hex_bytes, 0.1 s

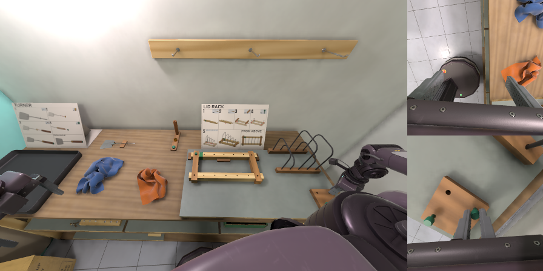R 629 654 281, 0 100 0, 77 0 64, 14. L -436 394 107, 0 100 0, 17 0 99, 110. Base. Camera 721, 0 70 71, 100 0 0

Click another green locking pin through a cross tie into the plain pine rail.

7FF8027F2800800800FF6800800800800800800000800800800
